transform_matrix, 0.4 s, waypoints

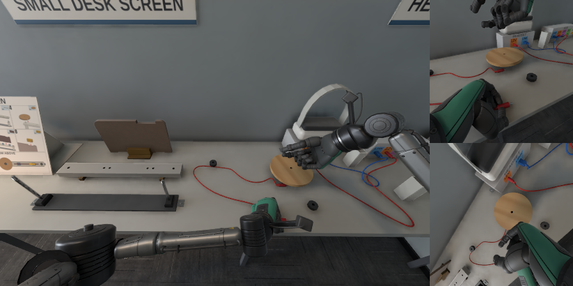R 489 -219 172, 21 89 -40, 27 -45 -85, 9, tips 15 30 124, 15 64 125, 6 44 74, -10 40 66, -21 39 59. L 357 -206 -2, -4 -54 -84, -100 9 -1, 0, tips 18 -35 106, 19 -57 107, 6 -43 72, -10 -40 64, -21 -39 57. Base. Head 0 35. Camera 135 0 522, 75 0 -66, 0 -100 0
right matrix: 0.940 0.269 0.210 0.489 -0.071 -0.450 0.890 -0.219 0.334 -0.852 -0.404 0.172; gripper: 0.009; thumb: 0.015 0.030 0.124; index: 0.015 0.064 0.125; middle: 0.006 0.044 0.074; ring: -0.010 0.040 0.066; little: -0.021 0.039 0.059
left matrix: -0.077 -0.996 -0.043 0.357 -0.839 0.087 -0.537 -0.206 0.538 -0.005 -0.843 -0.002; gripper: 0.000; thumb: 0.018 -0.035 0.106; index: 0.019 -0.057 0.107; middle: 0.006 -0.043 0.072; ring: -0.010 -0.040 0.064; little: -0.021 -0.039 0.057
base: 0.000 0.000 0.000
head: 0.001 0.612

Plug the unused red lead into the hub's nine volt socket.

right matrix: 0.941 0.263 0.212 0.490 -0.077 -0.444 0.893 -0.220 0.329 -0.856 -0.398 0.172; gripper: 0.008; little: -0.021 0.039 0.058
left matrix: -0.064 -0.997 -0.047 0.355 -0.837 0.079 -0.541 -0.205 0.543 0.004 -0.840 0.011; gripper: 0.001; thumb: 0.018 -0.042 0.102; index: 0.020 -0.049 0.103; middle: 0.006 -0.043 0.067; ring: -0.010 -0.041 0.060; little: -0.020 -0.039 0.054
